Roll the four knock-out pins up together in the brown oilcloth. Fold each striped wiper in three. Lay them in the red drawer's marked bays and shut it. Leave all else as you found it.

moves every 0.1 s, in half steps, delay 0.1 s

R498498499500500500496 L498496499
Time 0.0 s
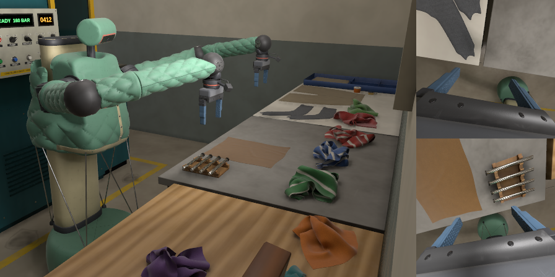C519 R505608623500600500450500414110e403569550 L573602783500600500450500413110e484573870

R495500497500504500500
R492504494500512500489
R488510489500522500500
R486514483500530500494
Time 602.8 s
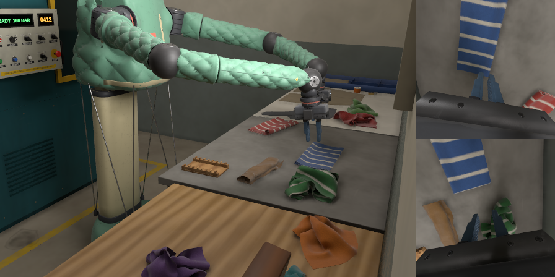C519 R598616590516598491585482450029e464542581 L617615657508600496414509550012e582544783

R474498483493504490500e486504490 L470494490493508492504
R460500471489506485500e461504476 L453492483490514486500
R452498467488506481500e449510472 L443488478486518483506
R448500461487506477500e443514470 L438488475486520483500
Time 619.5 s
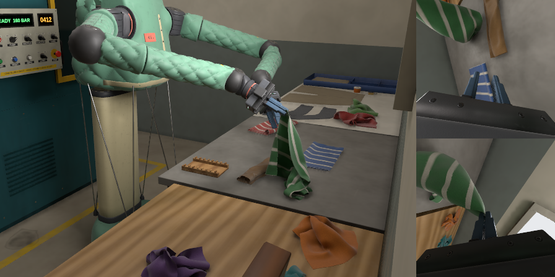C519 R568585572579540455559430540002e408529558 L572615634528574439468567567029e580556791

hold
hold
hold
hold
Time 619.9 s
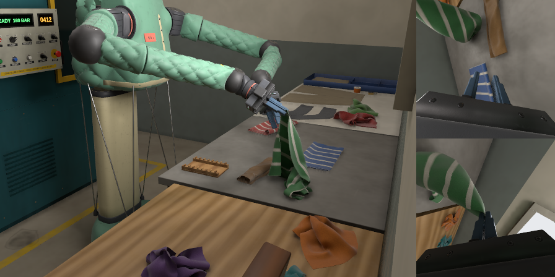C519 R568585572579540455559430540002e408529558 L572615634528574439468567567029e580556791

hold
hold
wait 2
R499496504500502500500
R503494510501506502500e531498505 L498498501499496502500
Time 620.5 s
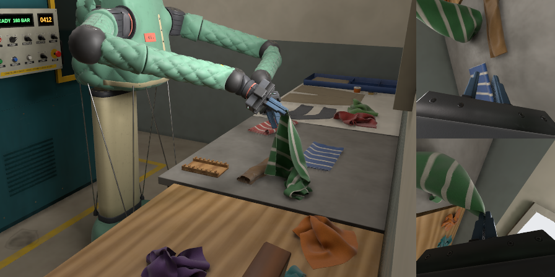C519 R568585572579540455559430540002e408529558 L572615634528574439468567567029e580556791

R509492514501512504500e544496507 L498498501495488506500
R514486519500518506500e560494511 L498498499492482509500
R515484522500524508500e574492515 L498498499491478511500
R518484526502526508500 L497498497491476511500
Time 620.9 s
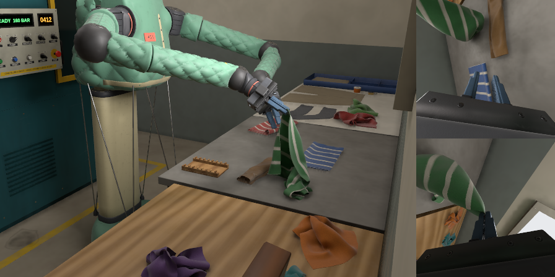C519 R570584574573543448564431534002e417526560 L572616634530573439459568562029e579560791

R518484526502528508500 L496498495489474512500
R516484524502528508500 L496498495489474512500
R516482524500526508500 L494496495491476511500
R516482526502526508500 L494496495491476511500e488528483
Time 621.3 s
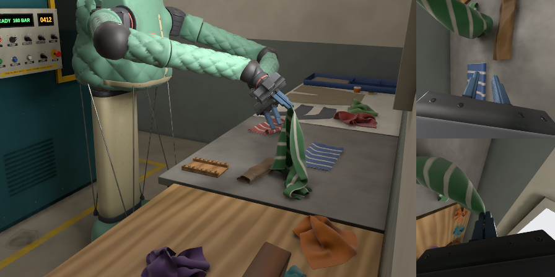C519 R574581579560548436573434519002e430525563 L572616632535572440443567548029e577567789

R516484526502526508500 L497498497490476509500
R518484526502528508500 L497500497489474512500
R520486525502528508500 L497500497489474512500
R522486525502526508500 L498496494488476510500
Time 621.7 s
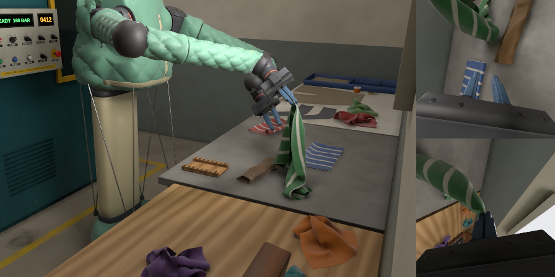C519 R578579583544552427579438504002e444524569 L571616631539571441431565532029e574574787

R522486523502526508500 L496498493488476510500
R524486522504526505500 L496496493486476510500
R525488520503524503500e574504542 L496498495486476510500
R525488521503524503500 L498498494486476510500
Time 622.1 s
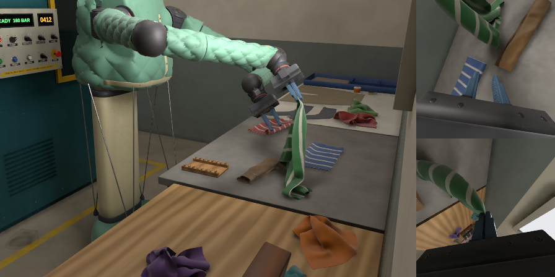C519 R582577587530555422581442490002e454524574 L571616629543570443423561516029e572579785

R525486521504526505500 L496498493488476510500e485526478
R526488523504526505500 L496498493488476510500
R525488521504526505500 L498498492488476510500
R525488520504524505500 L498500492486476510500
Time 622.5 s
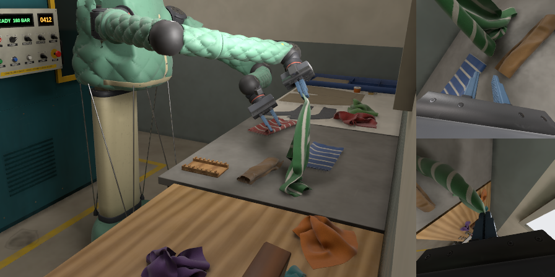C519 R588575591512558419579445472002e469524583 L570616627548568445417555495029e568586781

R523488520503524503500 L498498492488476510500
R517490516501520504500 L499498496490482507500
R510492514501514502500 L497496497493488504500
R504494507
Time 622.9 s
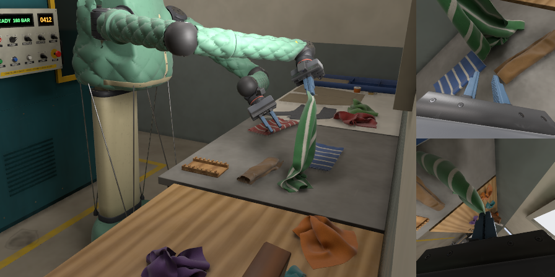C519 R593574594498560420575448460002e477525589 L570617626551567447415549480029e565590779

hold
hold
hold
hold
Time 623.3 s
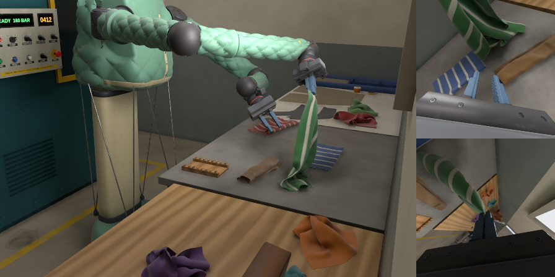C519 R594573594496560420574448458002e478525591 L570617626552567447415548477029e564591778

hold
hold
hold
hold
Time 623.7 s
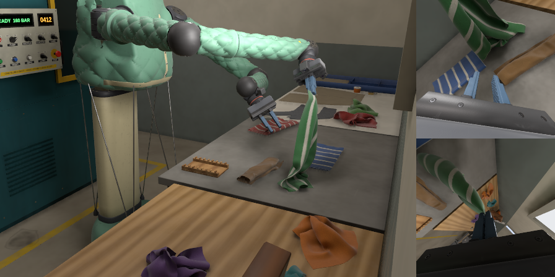C519 R594573594496560420574448458002e478525591 L570617626552567447415548477029e564591778

hold
hold
hold
hold
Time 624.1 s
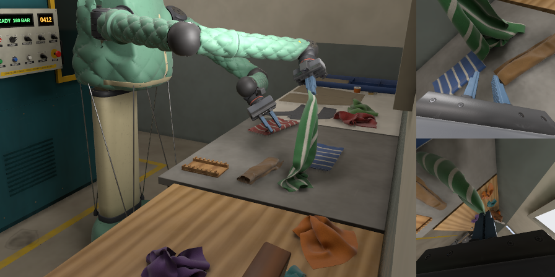C519 R594573594496560420574448458002e478525591 L570617626552567447415548477029e564591778

hold
hold
hold
hold
hold
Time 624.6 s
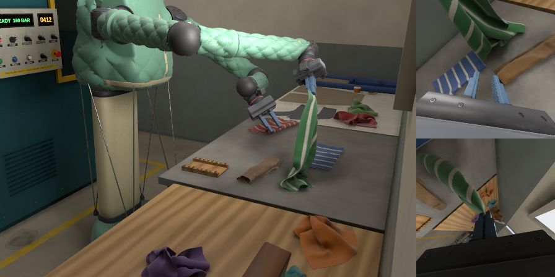C519 R594573594496560420574448458002e478525591 L570617626552567447415548477029e564591778

hold
hold
hold
hold
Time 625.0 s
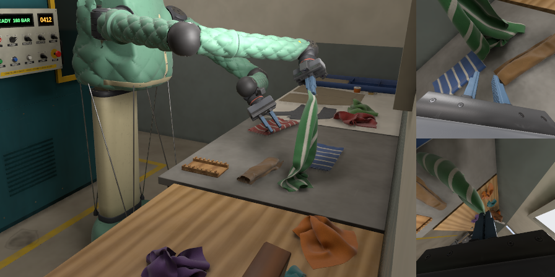C519 R594573594496560420574448458002e478525591 L570617626552567447415548477029e564591778

hold
R496492501497496503500 L499496502498498501500
R496486499493490504500 L497494505496498501500
R493480496487484506500 L496494507494496502500
R490478495483480507500 L497492509494496502500
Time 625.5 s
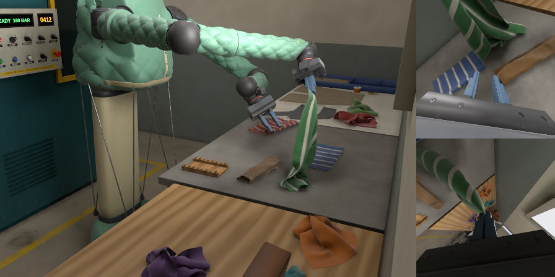C519 R593572594499557418577448463002e478524590 L570616626552566446415547475029e564592779

R491474497483478507500 L496492507492496502500
R491474497484478509500e492476494 L496492507492496500500
R491476497482478510500e494478495 L496492507492496500500
R490474495482478510500e492478494 L497492509492496502500
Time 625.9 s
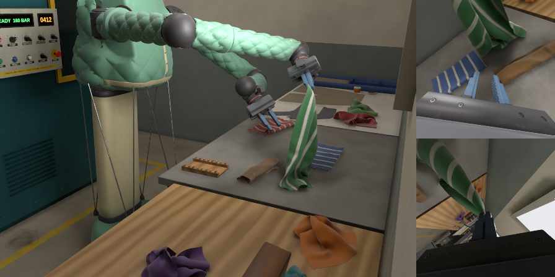C519 R591567592510546412585450484002e473517587 L569615627553564444416544470029e563594781

R491478497482478510500e492484494 L497492509492496502500
R493474496481478508500e489482493 L499492509492496500500
R493476498481478508500e490478495 L499492509492496500500
R491474499481478508500e490478495 L497492509492496502500
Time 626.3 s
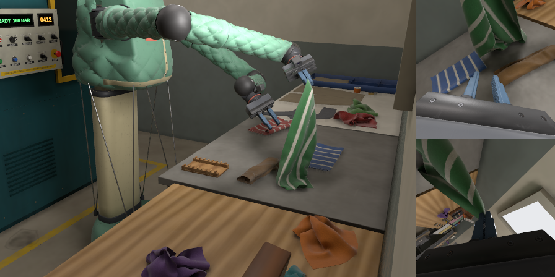C519 R590563591521536409589454502002e470513584 L569614629554562443416542465029e562595783

R492476500482478510500 L497492509492496502500
R491474499484478509500 L496488507492496500500
R492476500481478508500 L496490507492496500500
R492474500479480506500 L496490507490496503500
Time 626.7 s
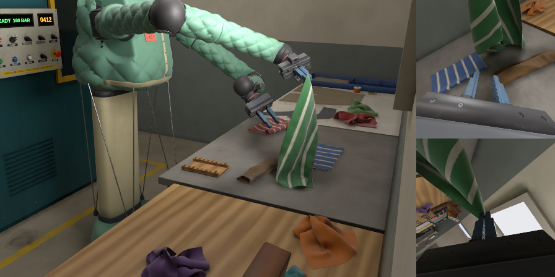C519 R589559591533527409590462521002e465507582 L569613630555559441416538461029e561598785

R492474502476482505500 L497488509489496504500
R490472503476482503500 L495488510487496504500
R491472505476482503500 L495488510487496504500
R492472507475484501500 L497486509487496504500e495510510
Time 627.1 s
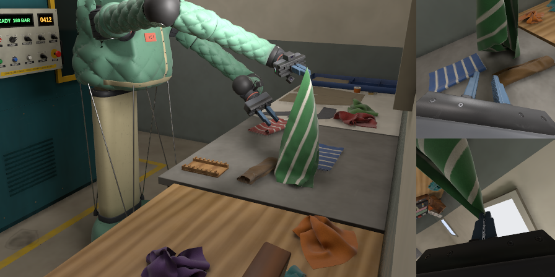C519 R587554591544513411587469539002e461501580 L568611632555556438417533455029e559601788

R492472507475484501500 L497486509487496504500e495510510
R492474507476484503500 L495486510487494504500e490512509
R492474509474484504500 L495488510487494504500
R490472509474484504500 L497486509487494504500
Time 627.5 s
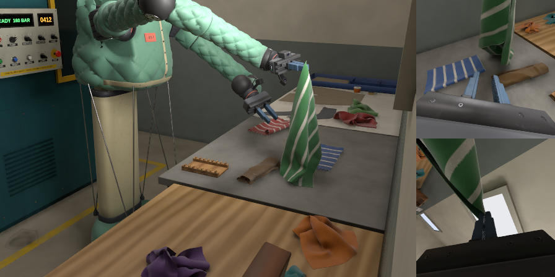C519 R586548592555497417582481555002e457495578 L567608633556551435418525449029e557604791

R493476511476482503500 L497488509487496504500
R493474511475482501500e490500495 L494486508487496504500
R492476515476486497500e491520490 L492482509484496503500
R489474518474488491500e495526491 L492480509480496502500
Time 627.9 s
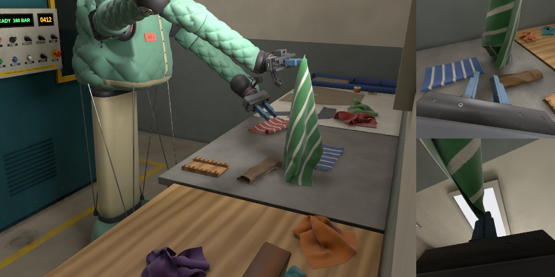C519 R584545593564486424576491565002e454492577 L567606635556547432418518445029e555606793

R489472520474488489500e498530492 L491480511478496503500
R490472522473488487500e497538490 L491478511478496503500
R491474524473488487500e494546487 L491480511478496503500
R491476524476488489500e495544489 L493480511480496502500
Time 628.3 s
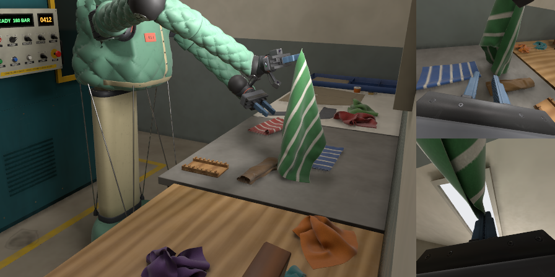C519 R582540597568468434570498572002e451496574 L565603636557538427420507441029e551612797

R491482519481492491500e501530496 L494486508484496503500
R494486514486494494500e504516499 L495488506488498502500
R497490509493496496500e509508503 L497492505
hold
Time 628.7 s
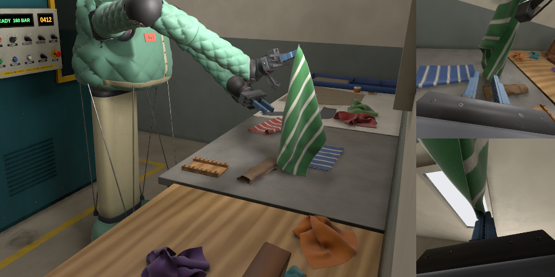C519 R581537600569457442566503575002e448501572 L564601637558531425421500439029e547616799

hold
hold
hold
hold
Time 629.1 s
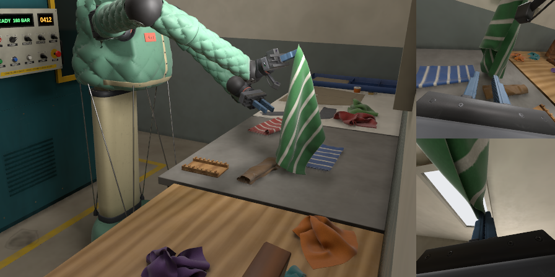C519 R581537600569456442565503576002e448501572 L564600638558531425421500439029e546616800

hold
hold
L499496502
hold
